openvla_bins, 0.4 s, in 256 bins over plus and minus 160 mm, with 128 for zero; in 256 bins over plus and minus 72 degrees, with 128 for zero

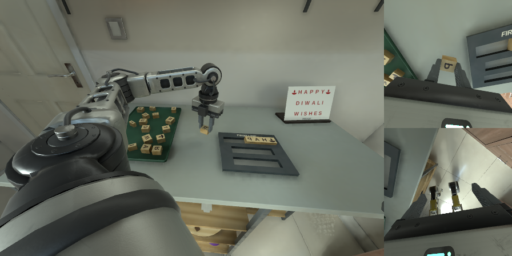R 344 148 157, 0 80 61, 61 48 -63, 110. L 57 -4 535, 0 80 60, 84 33 -43, 33. Base. Head 52 37. Camera 397, 0 -80 -61

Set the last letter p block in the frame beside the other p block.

128 128 128 128 128 128 255 212 137 120 128 187 173 46 128 128 128 128 128
